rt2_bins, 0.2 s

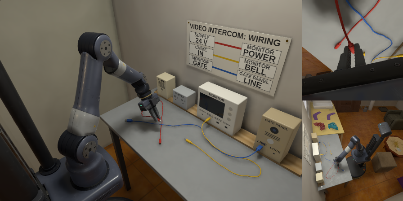R 475 42 87, 8 -47 -88, 99 17 0, 11. Base. Camera -36 -611 768, 49 66 -56, 77 -64 -8

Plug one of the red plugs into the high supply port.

0 152 133 129 128 126 180 255 128 128 128
